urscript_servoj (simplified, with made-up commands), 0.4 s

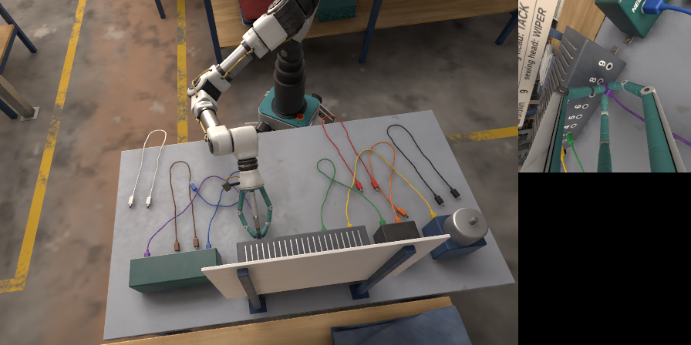R joints -39 42 80 102 -131 62 15, 300 -858 60, 48 -64 -60, -35 49 -80, 7, tips 0 -5 197, 12 7 199, -10 6 200. Torso joints 220. Base. Camera 506 -1121 1039, -27 40 -87, 88 47 -6
servoj([-0.6728, 0.7303, 1.3891, 1.7823, -2.2790, 1.0777, 0.2696])
rq_move(245)
set_thumb([0.000, -0.005, 0.197])
set_index([0.012, 0.007, 0.199])
set_middle([-0.010, 0.006, 0.200])
set_torso([0.220])
set_base([0.000, 0.000, 0.0000])

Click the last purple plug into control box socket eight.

servoj([-0.6653, 0.7477, 1.3809, 1.7568, -2.2801, 1.0704, 0.2656])
rq_move(237)
set_thumb([0.000, 0.000, 0.196])
set_index([-0.017, -0.001, 0.186])
set_middle([0.020, -0.002, 0.187])
